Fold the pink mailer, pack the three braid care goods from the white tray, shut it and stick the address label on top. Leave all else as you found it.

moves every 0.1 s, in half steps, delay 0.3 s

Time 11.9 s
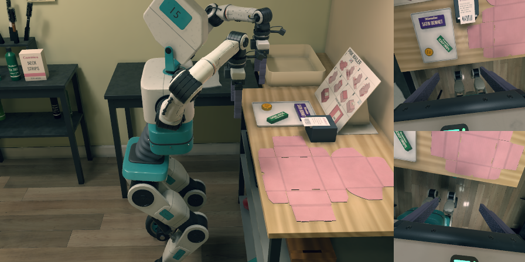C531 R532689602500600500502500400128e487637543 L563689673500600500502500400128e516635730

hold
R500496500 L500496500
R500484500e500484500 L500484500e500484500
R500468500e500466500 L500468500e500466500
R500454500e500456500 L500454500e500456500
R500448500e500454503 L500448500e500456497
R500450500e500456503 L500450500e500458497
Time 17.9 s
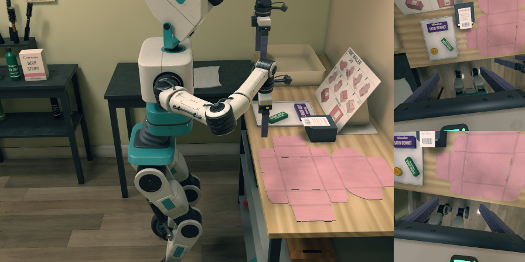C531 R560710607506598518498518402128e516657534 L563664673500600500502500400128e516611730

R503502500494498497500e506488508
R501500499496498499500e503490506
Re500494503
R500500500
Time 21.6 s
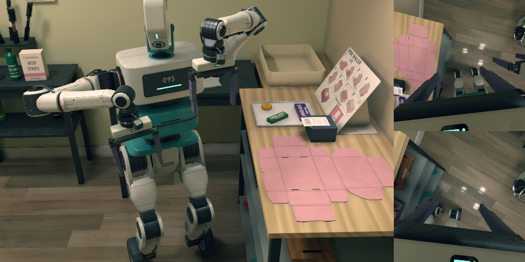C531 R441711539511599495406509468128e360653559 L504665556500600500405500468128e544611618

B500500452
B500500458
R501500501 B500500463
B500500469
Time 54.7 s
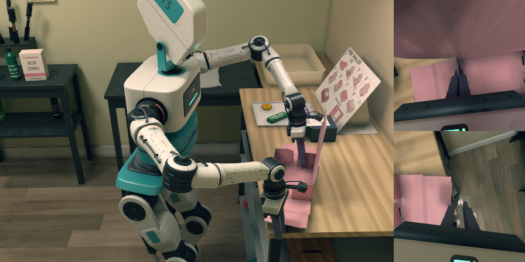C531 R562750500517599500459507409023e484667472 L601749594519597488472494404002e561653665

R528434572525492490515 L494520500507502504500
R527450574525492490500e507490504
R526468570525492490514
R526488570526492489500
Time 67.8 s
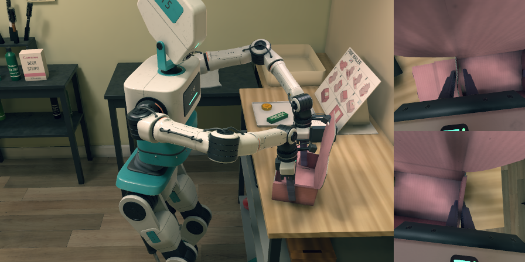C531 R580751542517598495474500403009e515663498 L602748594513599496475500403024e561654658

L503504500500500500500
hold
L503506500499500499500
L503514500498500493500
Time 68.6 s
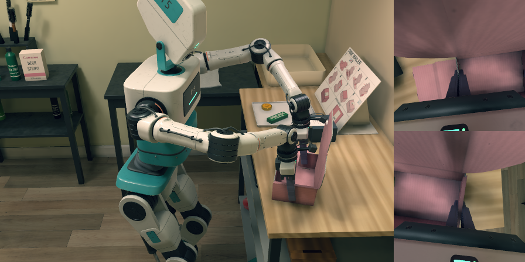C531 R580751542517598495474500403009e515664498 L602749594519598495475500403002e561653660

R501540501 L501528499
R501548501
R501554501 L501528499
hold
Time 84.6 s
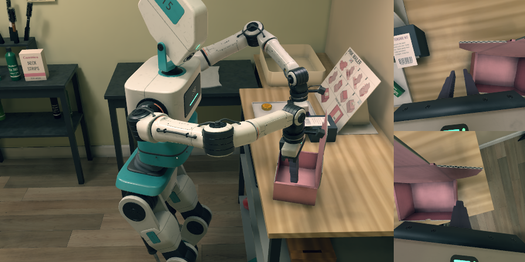C531 R578728538509600502451507413000e510655494 L601727614513599500504500400026e555640676

R492484479512532508500 L522500580499462501500e489516547
R492484479513534507500 L522502580499462501500
R492484479513534507500 L520504578500462503500e488522543
R493482478512532508500 L523504578499462501500e489522539
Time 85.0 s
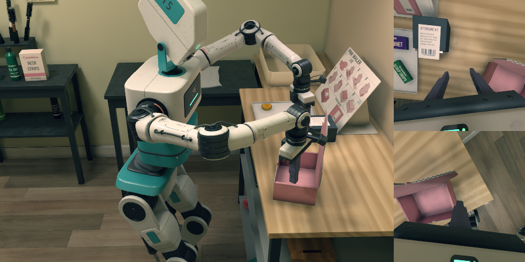C531 R577724533506599510430511429000e507655490 L605726631511599502532498405066e552643687

R495482479512532508500 L523508578499464501500
R494482480513534507500 L520506578497464503500
R492484479513534507500 L520506578497462503500
R493484478512532508500e482494487 L522504577499462501500
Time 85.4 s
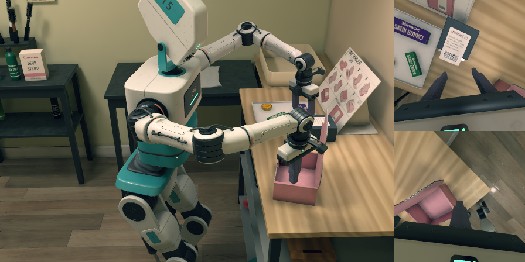C531 R575720529504598518414512450000e503655487 L610727649508600503558498418077e549647696

R494482480513532509500e484492488 L522506577499464501500e491524524
R495482479513532507500 L520510578499464501500
R495484479513532507500 L520516578497462503500
R495482479512534508500 L522518577499462501500
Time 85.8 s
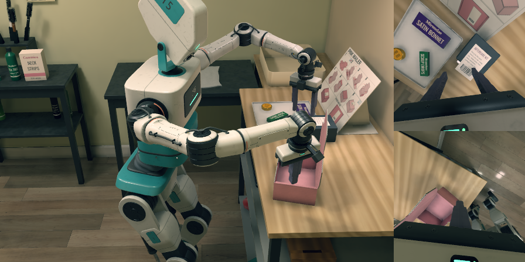C531 R573716523504596528403510478000e499654483 L615729668505600503581498441077e547651702

R495482479512534508500 L522522577499464501500
R495482479513532507500 L523528578499464501500
R495482479513532507500 L522532577499464501500
R496484478512532508500 L522534577499464501500
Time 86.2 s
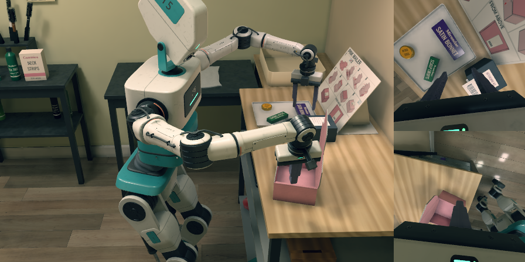C531 R572712519507593535400506505000e495654480 L619733685502600502594498466077e546655705

R496486483510526507500 L521532574499464501500
L520530567499468501500
L513522548500476500500
L507510522
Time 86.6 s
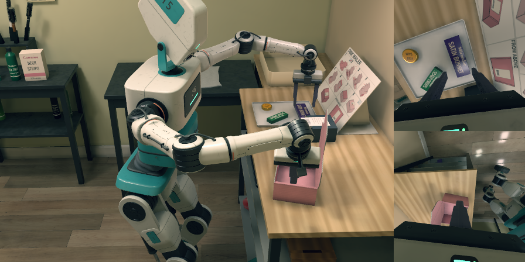C531 R571709515511591541403500525000e490655477 L623739700500600500600500490077e549661703

hold
R499500499
hold
hold
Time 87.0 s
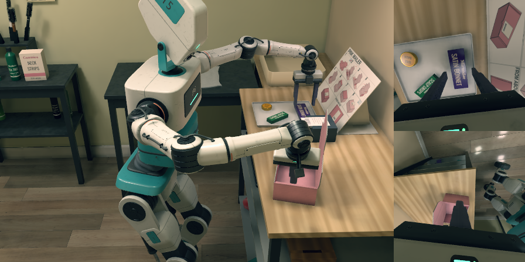C531 R571708515511591541403500525000e490655477 L625742706500600500600500501077e551664700

hold
R497498500 L500498503
hold
hold
hold
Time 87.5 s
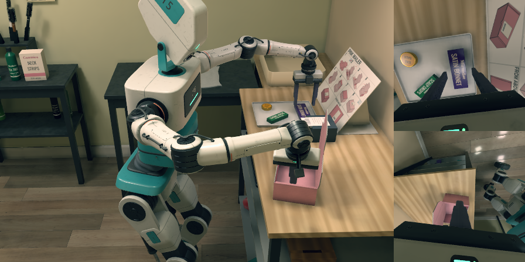C531 R571708515511591541403500525000e490655477 L625742707500600500600500501077e551664700

L498524496
L495548493
L496556496
L499550499
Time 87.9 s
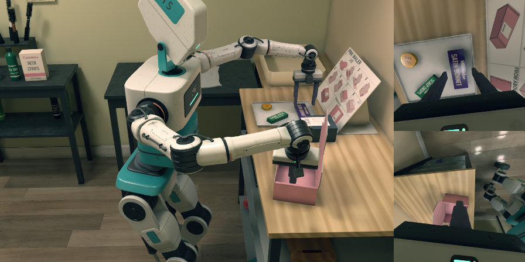C531 R571708515511591541403500525000e490655477 L625745706500600500600500501077e551665700

L500530500
L500510500500502500500
hold
L500500500500500500470
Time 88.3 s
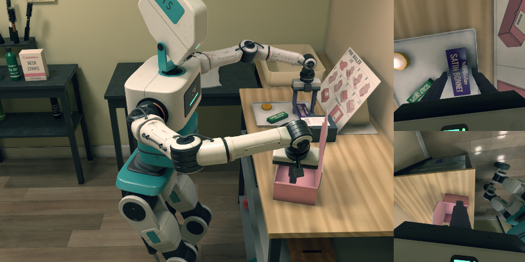C531 R571708515511591541403500525000e490655477 L624754706500600500600500501077e551670700

hold
hold
hold
hold
hold
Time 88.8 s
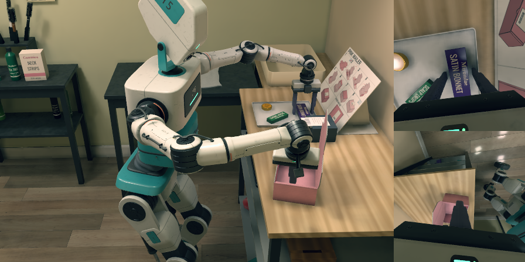C531 R571708515511591541403500525000e490655477 L624754706500600500600500500072e551670700

L500496500
L500474500500500500493
L500448500
R499500499 L500436500
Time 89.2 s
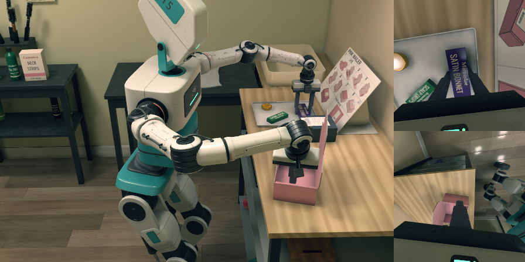C531 R571708515511591541403500525000e490655477 L624753706500600500600500500053e551670700

L500442500e497466500
L500464500e500476497
Le501496499
hold
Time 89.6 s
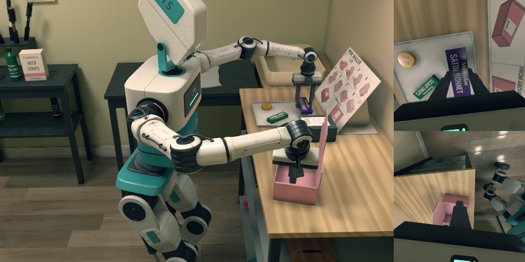C531 R571708515511591541403500525000e489655477 L624742706500600500600500500053e550663701

hold
L492480473500502500500
L484460447
L480448427500504500500
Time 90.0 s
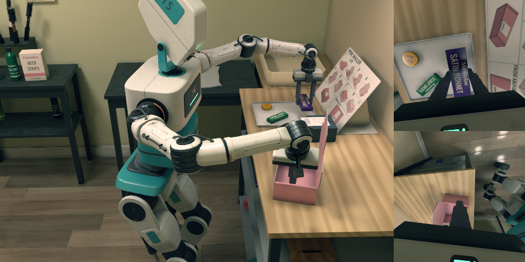C531 R571708515511591541403500525000e489655477 L624740705500600500600500500053e550663701

L475448418499504501500
L474458408499506501500
L470470402499506501500e497472494
L470482399499506501500e504476487
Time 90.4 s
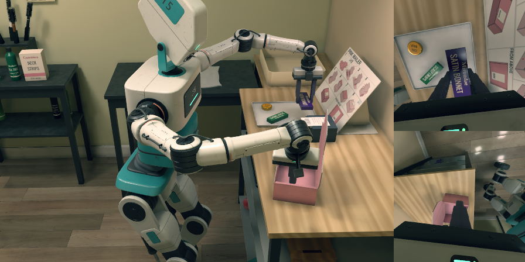C531 R571708515511591541403500525000e490655477 L620730691500600501600500498053e546656704

L472492398499506501500e508480480
L472500398499506501500e512488475
L470502396e516490471
L470502396500504500500e517490467
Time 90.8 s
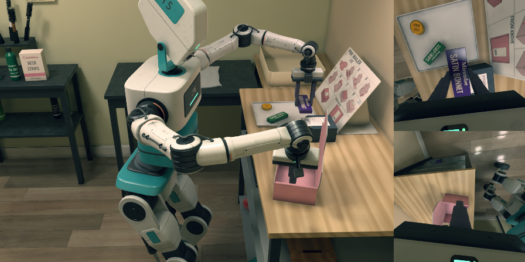C531 R571708515511591541403500525000e490655477 L614726669500600500600500493053e547651702

L470502396500506500500e518488460
L470502396497508500500e519488455
L472500398497506500500
L470500399499506501500
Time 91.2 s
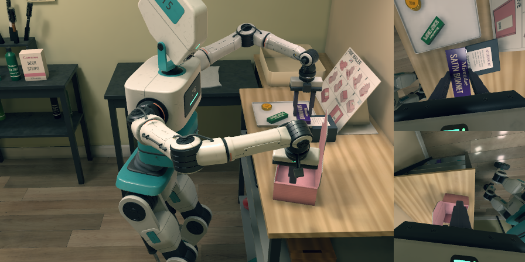C531 R571708515511591541403500525000e490655477 L608727646500600501599500489053e551648694

L469502398500506500500
L470502396500506500500
L472502398500506500500
L472502398497506500500e513494427
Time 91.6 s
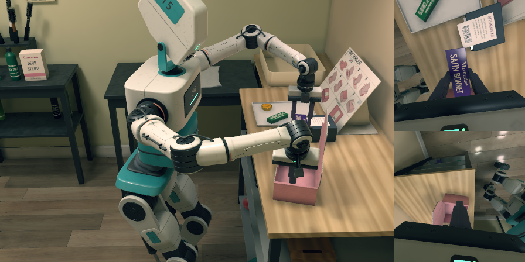C531 R571708515511591541403500525000e490655477 L601727624500600500599500485053e556646682

L470504399497504500500
L472502398499504499500
L472502398500506500500
L472502398500506500500
